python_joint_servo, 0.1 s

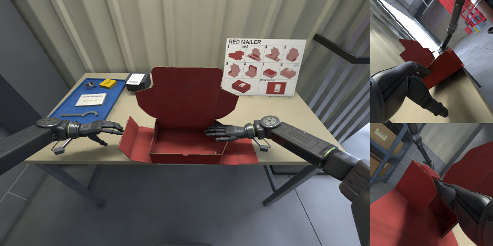R joints 52 48 -72 74 141 -56 -90, 515 -152 794, -1 49 -87, 14 86 48, 24, tips 41 88 62, 22 120 82, 3 129 85, -15 121 82, -34 104 71. L joints 53 63 -72 69 159 -68 -105, 506 294 842, 12 -58 -81, -17 79 -59, 81, tips 13 9 103, 18 -87 105, 4 -89 105, -10 -90 102, -23 -86 87. Torso joints 668. Base. Head 0 47. Camera 132 1 1337, 68 0 -73, 0 -100 0
right.servo_j([0.915, 0.836, -1.264, 1.298, 2.469, -0.974, -1.576])
right.gripper.move(0.024)
right.move_thumb(0.041, 0.088, 0.062)
right.move_index(0.022, 0.120, 0.082)
right.move_middle(0.003, 0.129, 0.085)
right.move_ring(-0.015, 0.121, 0.082)
right.move_little(-0.034, 0.104, 0.071)
left.servo_j([0.918, 1.097, -1.255, 1.208, 2.777, -1.192, -1.841])
left.gripper.move(0.081)
left.move_thumb(0.013, 0.009, 0.103)
left.move_index(0.018, -0.087, 0.105)
left.move_middle(0.004, -0.089, 0.105)
left.move_ring(-0.010, -0.090, 0.102)
left.move_little(-0.023, -0.086, 0.087)
torso.move(0.668)
base.move(0.000, 0.000, 0.000)
head.move(0.002, 0.822)

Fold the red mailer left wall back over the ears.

right.servo_j([0.911, 0.824, -1.267, 1.279, 2.473, -0.984, -1.577])
right.move_thumb(0.043, 0.088, 0.062)
right.move_index(0.023, 0.120, 0.081)
right.move_ring(-0.014, 0.121, 0.082)
right.move_little(-0.034, 0.103, 0.071)
left.servo_j([0.846, 1.101, -1.143, 1.335, 2.703, -1.096, -1.755])
left.gripper.move(0.075)
left.move_thumb(0.013, 0.004, 0.104)
left.move_index(0.018, -0.083, 0.105)
left.move_middle(0.004, -0.085, 0.105)
left.move_ring(-0.010, -0.084, 0.102)
left.move_little(-0.023, -0.083, 0.088)
head.move(-0.001, 0.822)
